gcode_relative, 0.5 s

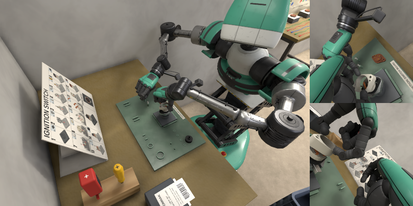R 598 -120 90, 59 14 -79, 64 51 57, 3, tips 18 34 107, 18 60 108, 7 44 74, -10 40 66, -21 39 59. L 529 -26 105, 5 0 -100, 0 100 0, 21, tips 16 -21 107, 17 -70 108, 7 -44 63, -10 -42 56, -22 -42 51. Base. Camera 851 440 745, -34 -58 -74, -87 50 0

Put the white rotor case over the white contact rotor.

T1 G91 G1 X0.0 Y0.0 Z0.0 A0.0 B0.0 C0.0 S2.2
T2 G91 G1 X-0.6 Y0.2 Z-5.0 A0.3 B0.4 C0.4 S5.9
